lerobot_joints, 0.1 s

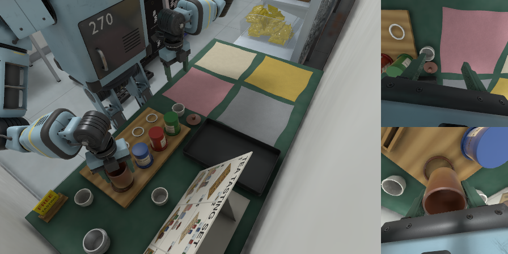R joints 23 44 -21 113 45 -103 58, 383 -344 93, 9 -3 -100, 46 89 1, 68. L joints 71 28 -81 127 68 -100 85, 285 78 164, 1 0 -100, 18 98 1, 75. Torso joints 519. Base. Camera 777 -453 729, -40 48 -78, 80 60 -4
{"right_j1.pos": 23.1, "right_j2.pos": 44.2, "right_j3.pos": -20.9, "right_j4.pos": 112.8, "right_j5.pos": 44.9, "right_j6.pos": -103.3, "right_j7.pos": 58.4, "right_grip.pos": 62, "left_j1.pos": 70.9, "left_j2.pos": 28.2, "left_j3.pos": -81.4, "left_j4.pos": 126.6, "left_j5.pos": 68.5, "left_j6.pos": -100.3, "left_j7.pos": 84.5, "left_grip.pos": 68, "t1.pos": 519.0, "forward.pos": 0.0, "left.pos": 0.0, "turn_left.pos": 0.0}

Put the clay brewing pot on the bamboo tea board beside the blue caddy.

{"right_j1.pos": 19.2, "right_j2.pos": 45.2, "right_j3.pos": -19.6, "right_j4.pos": 114.3, "right_j5.pos": 44.1, "right_j6.pos": -101.5, "right_j7.pos": 60.3, "right_grip.pos": 56, "left_j1.pos": 70.9, "left_j2.pos": 28.2, "left_j3.pos": -81.4, "left_j4.pos": 126.6, "left_j5.pos": 68.5, "left_j6.pos": -100.3, "left_j7.pos": 84.5, "left_grip.pos": 68, "t1.pos": 519.0, "forward.pos": 0.0, "left.pos": 0.1, "turn_left.pos": 0.0}
